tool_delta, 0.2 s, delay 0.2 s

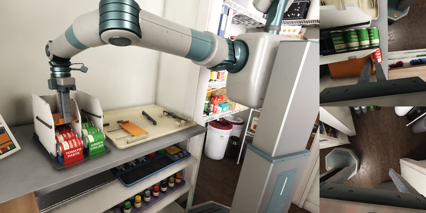R 835 324 1229, 0 100 0, 92 0 39, 128. L -345 291 669, 9 99 -8, 72 -12 -68, 16. Base. Camera 467, 3 29 96, 100 -10 0

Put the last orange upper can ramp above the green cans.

R500500500500500500500 L499504469 B500500500
